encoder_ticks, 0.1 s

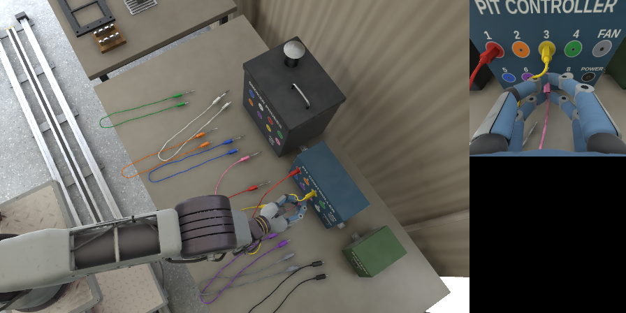R joints 18 80 96 -21 -65 91, 827 -136 70, 93 5 -36, 5 -100 1, 0, tips 18 -5 146, 18 6 146, -18 8 147, -18 -10 147. Torso joints 615. Base. Camera 538 -224 1175, 15 29 -95, 88 -47 0
2247,2954,3142,1809,1305,3082,0,18,-5,146,18,6,146,-18,8,147,-18,-10,147,615,0,0,2048

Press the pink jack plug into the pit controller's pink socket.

2246,2955,3134,1810,1313,3085,0,18,3,141,18,-6,140,-18,-6,140,-18,6,140,615,0,0,2048
